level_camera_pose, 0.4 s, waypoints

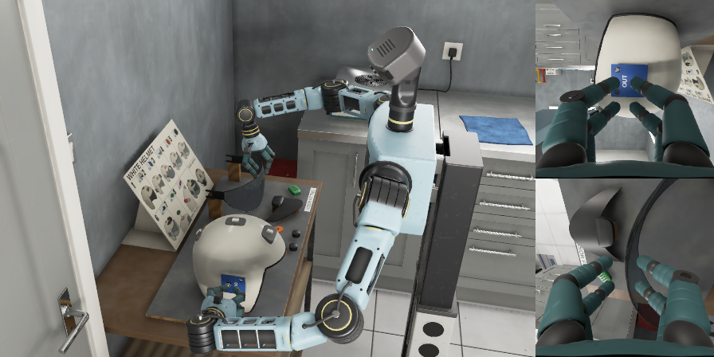R -15 1033 1770, 24 97 -5, -94 25 22, 28, tips 19 -22 131, 19 22 131, -19 22 131, -19 -22 131. L -90 1031 1118, 21 34 92, -98 0 22, 11, tips 19 14 131, 19 -14 131, -19 -14 131, -19 14 131. Base. Camera 1189, 0 52 85, 100 -1 0
R496758692524597495406525522028t500500500i500500500m500500500r500500500 L478758530521534592402500522011t500500500i500500500m500500500r500500500 B500500500

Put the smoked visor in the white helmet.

R496763692524597495406524522028 L478758530521535591403500523012t500500499m500500501r500501500 B499500500
